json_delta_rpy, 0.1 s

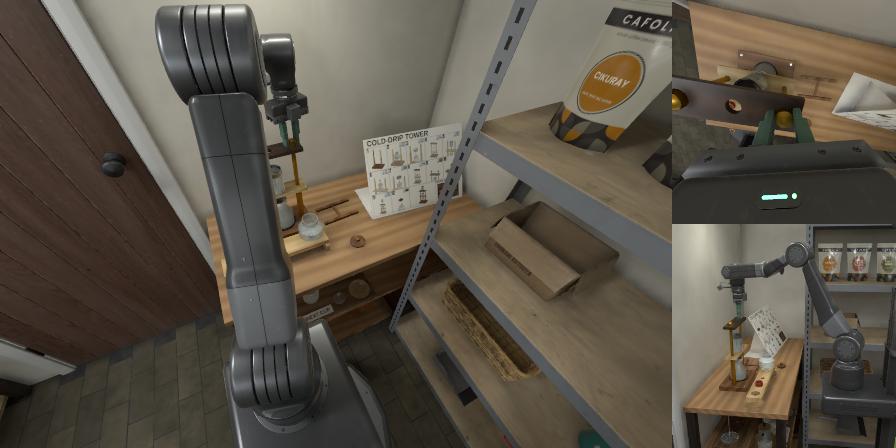R 604 -221 1062, 0 0 -100, 26 -97 0, 26. Base. Camera -94 -36 1459, 61 -29 -73, -43 -90 0

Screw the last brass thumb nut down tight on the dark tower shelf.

{"arm": {"position": {"x": -0.1, "y": 0.3, "z": -0.1}, "rotation": {"roll": 0.2, "pitch": 0.0, "yaw": -11.5}, "grip": 0.00}}
